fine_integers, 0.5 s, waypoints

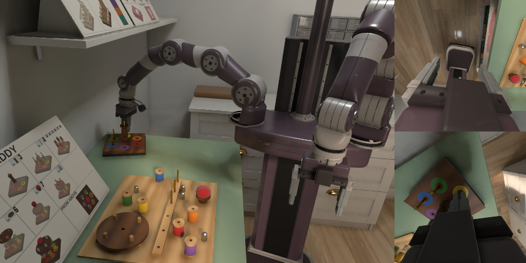R 21 -735 842, 0 -10 -100, -100 -1 0, 5. L 410 55 956, 0 0 -100, 0 -100 0, 94. Base. Camera 1037 -24 1377, -86 -31 -41, -36 93 4
2061,-73544,84158,21820,-21582,1062,490,40964,5469,95559,-31398,-1,21,9400,0,0,0

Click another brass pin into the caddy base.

2010,-73528,84887,21824,-21586,1048,1590,40964,5498,95543,-31410,0,16,9400,-1,2,1
